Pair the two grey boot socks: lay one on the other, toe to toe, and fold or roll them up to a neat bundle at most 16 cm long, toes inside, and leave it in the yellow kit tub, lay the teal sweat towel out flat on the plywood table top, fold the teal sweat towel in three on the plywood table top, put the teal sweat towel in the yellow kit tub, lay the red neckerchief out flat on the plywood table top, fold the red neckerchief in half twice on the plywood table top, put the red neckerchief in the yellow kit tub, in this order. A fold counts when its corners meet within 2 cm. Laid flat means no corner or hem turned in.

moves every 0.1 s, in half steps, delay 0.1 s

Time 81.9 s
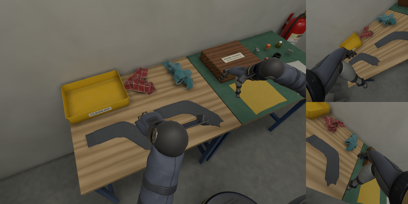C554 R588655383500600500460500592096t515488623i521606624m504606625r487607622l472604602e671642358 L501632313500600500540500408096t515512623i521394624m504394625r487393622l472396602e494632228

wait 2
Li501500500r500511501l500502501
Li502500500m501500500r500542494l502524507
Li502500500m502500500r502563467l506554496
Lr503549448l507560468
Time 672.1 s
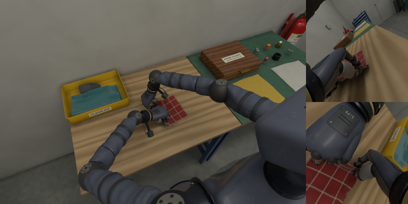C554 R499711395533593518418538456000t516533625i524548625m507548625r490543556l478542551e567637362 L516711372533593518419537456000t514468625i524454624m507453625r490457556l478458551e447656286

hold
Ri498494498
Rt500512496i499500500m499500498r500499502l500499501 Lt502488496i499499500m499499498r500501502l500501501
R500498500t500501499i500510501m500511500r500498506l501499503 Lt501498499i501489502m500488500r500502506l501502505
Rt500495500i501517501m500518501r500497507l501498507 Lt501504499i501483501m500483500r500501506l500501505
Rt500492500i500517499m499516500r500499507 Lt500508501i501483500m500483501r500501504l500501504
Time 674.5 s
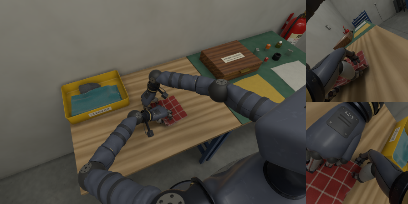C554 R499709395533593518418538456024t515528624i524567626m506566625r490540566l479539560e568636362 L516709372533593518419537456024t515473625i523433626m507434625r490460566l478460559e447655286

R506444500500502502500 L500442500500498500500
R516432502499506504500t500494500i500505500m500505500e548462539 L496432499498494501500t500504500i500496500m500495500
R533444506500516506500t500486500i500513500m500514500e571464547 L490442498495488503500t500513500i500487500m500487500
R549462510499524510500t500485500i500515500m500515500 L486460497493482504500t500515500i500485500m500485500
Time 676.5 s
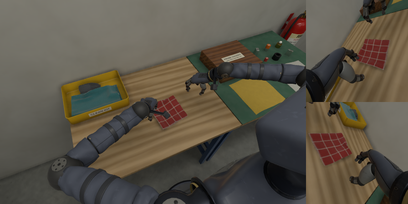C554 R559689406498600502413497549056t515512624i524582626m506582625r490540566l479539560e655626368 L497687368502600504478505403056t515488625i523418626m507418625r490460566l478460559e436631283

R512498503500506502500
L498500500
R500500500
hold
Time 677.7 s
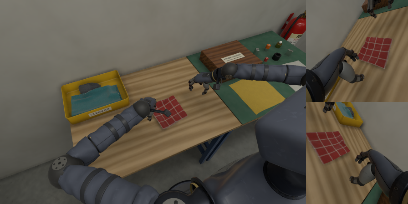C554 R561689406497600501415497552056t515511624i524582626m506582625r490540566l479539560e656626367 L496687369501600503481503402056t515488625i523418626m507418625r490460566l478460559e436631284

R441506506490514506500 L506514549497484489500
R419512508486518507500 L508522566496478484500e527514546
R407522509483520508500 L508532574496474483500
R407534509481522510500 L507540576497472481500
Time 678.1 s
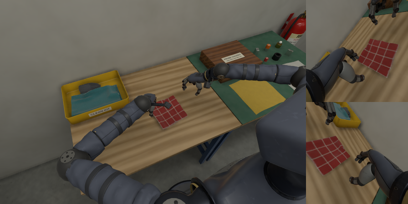C554 R547691408492599494421498561059t515510624i524584626m506584625r490540566l479539560e643630373 L498690380510599501494502400059t515490625i524416626m507416625r490460566l478460559e442634293

R416544507483522510500 L507548570497472481500
R426546506485520509500 L507548562496472483500
R445538505490516508500 L505540545497478487500
R466526504493512504500e467514502 L503528528500486492500
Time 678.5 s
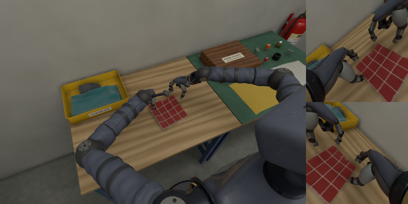C554 R529700409484597483431502573059t515510624i524584626m506584625r490540566l479539560e628638375 L500700394523597501514498401059t515490625i524416626m507416625r490460566l478460559e450642301

R485514500 L501514513
hold
hold
L500498498500500500500
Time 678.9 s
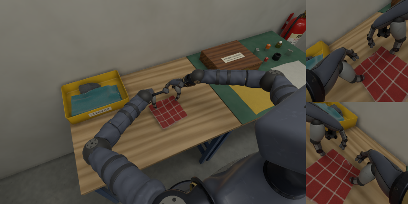C554 R526703409483597481434503575059t515510624i524584626m506584625r490540566l479539560e626638375 L500703397526597502518497402059t515490625i524416626m507416625r490460566l478460559e452643302

hold
R500502500 L500502500
R500508500 L500508500
R500516500 L500516500
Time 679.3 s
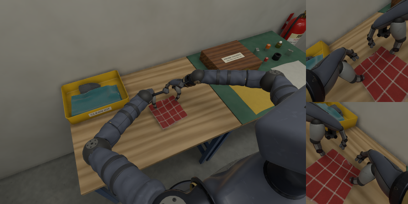C554 R526703409482597481434503575059t515510624i524584626m506584625r490540566l479539560e626639375 L500703397526597502518497402059t515490625i524416626m507416625r490460566l478460559e452643302

R500528500 L500530500
R500540500 L502540500
R500546500 L502544500
R500542500 L500542498e508514500
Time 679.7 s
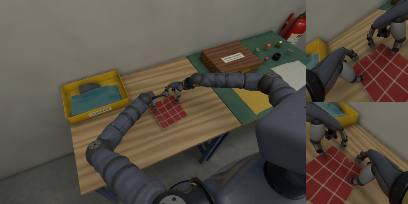C554 R526711409483597481434503575059t515510624i524584626m506584625r490540566l479539560e624643374 L500711397526597502518497402059t515490625i524416626m507416625r490460566l478460559e454647302

R500532500 L499534498
R500522498 L500524500
R500512500 L500512500
Rt500505500i500496499m500496500 Lt500497500i500504500m500503501
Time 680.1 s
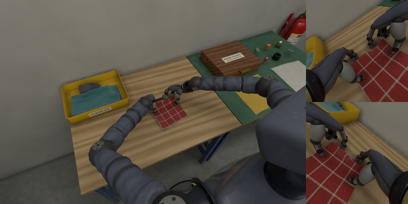C554 R526715409482597482434502575059t515510624i524584626m506584625r490540566l479539560e623645373 L500715397526597503518498402059t515490625i524416626m507416624r490460566l478460559e455649302

R503510497498500500500t500506501i500496500 L501510496t500496500m500504501
R505510495t500506500i500495500m500495500 L501510494t500496500i500505500
R506510491t499504500i500495500 L502510490t500496500i500505500m499505501
R506510491t499504500i500495500 L503510488t500496500i500505500m499505501
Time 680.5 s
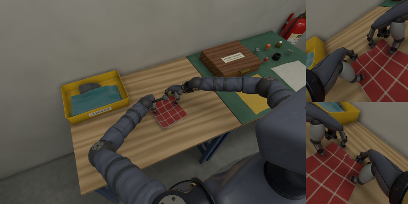C554 R526715409481597482434501575049t515516624i524578625m507582624r490540566l479539560e624645373 L500715396525597504518499402052t515486625i523422626m507417625r490460566l478460559e454649302

R508510492t500504500i500495500m500496501 L503510488t500496500i500505500
R508508492t500504500i500495500 L501512490t500496500i500505500m500505500
R508510492t500504500i500495500m500496501 L501512490t500496500i500505500
R508510492t500504500i500495500m499495500 L501512488t500496500i500506500
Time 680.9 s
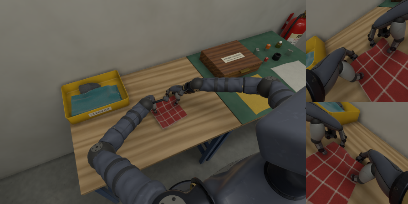C554 R527715407481597482434501575041t515521624i524572625m507581625r490540566l479539560e625645373 L501715395526597504518499402043t515481625i524428626m507419625r490460566l478460559e454649301

R508510492t500504500i500495500 L501510488t500495500i500506500
R508510494t500504500i500495500m499495500 L501510488t500495500i500506500m499505501
R508510494t500504500i500495500 L501510490t500495500i500506500
R508510492t500504500i500495500m500496501 L501512490t500495499i500506499m499500500
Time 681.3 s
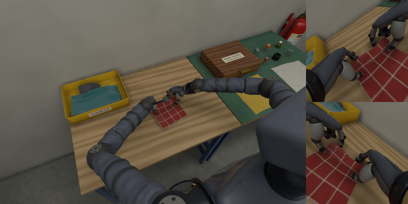C554 R528715406481597482434501575032t515525625i524566625m507579625r490540566l479539560e626646373 L501715394526597504518499402033t515476625i524435626m507420625r490460566l478460559e453650300

R508510492t500504500i500495500m500496501 L501512488t500494500i500507500
R508510492t499504500i500494500m499495501 L501512488i500506500
R508512492t499504500i500494500m499495500 L501512488t499496500i500506500m499500501
R508512492t500504500i500493500m499494500 L501512488t499495499i500507499
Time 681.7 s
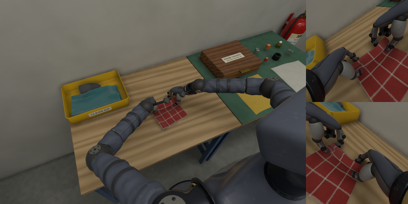C554 R529715405481597482434501575024t515530625i524560626m507577625r490540566l479539560e628646373 L501715392526597504518499402027t515471625i524441626m507417625r490460566l478460559e452650299

R508512492t500505500i499493500 L501512488t500494499i500507499m499500500
R508512492t500505500i499493499m500495500 L501512490i499507499
R508512492t500505500i499492499m500495500 L499512489t500496500i499507499m499500500
R508512492t499505499i500493498 L499512487t500496500i499507499
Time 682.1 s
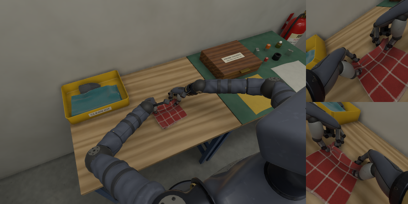C554 R530715404481597482434501575014t516534625i524554626m507573625r490540566l479539560e629646372 L501715391526597504518499402023t515467625i525446626m507413625r490460566l478460559e452650298

R508512492t499506499i500493498m499495500e504496501 Lt500496500m500500501
R508512494t499506499i499495498m499495500 L501512490t500494500i499503499m500500501
Rt500502499
Rm500496500 Lm499500500
